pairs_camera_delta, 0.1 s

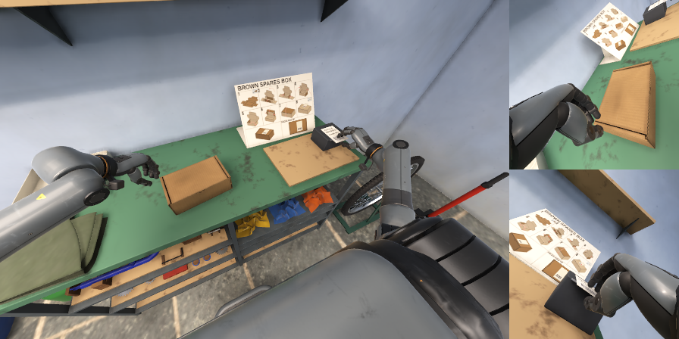R 410 -143 799, -31 -11 94, -26 -94 -20, 18, tips 17 29 124, 25 63 125, 6 63 125, -14 62 121. L -343 30 561, 2 58 81, -24 79 -56, 12, tips 17 -32 124, 25 -61 124, 6 -61 125, -14 -61 121. Base. Head -24 50. Camera 608, 0 -65 -76

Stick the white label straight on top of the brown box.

R: position x=+0 y=+0 z=+0 grip=-9 thumb thumb_x=+0 thumb_y=+4 thumb_z=+0 index index_x=-1 index_y=-6 index_z=+0 middle middle_x=+0 middle_y=-6 middle_z=+0 ring ring_x=+1 ring_y=-6 ring_z=-1 | L: position x=+0 y=+0 z=+0 grip=+1 thumb thumb_x=+0 thumb_y=+0 thumb_z=+0 index index_x=+0 index_y=-1 index_z=+0 middle middle_x=+0 middle_y=+0 middle_z=+0 ring ring_x=+0 ring_y=+0 ring_z=+0 | base forward=+0 left=+0 turn_left=+0.0
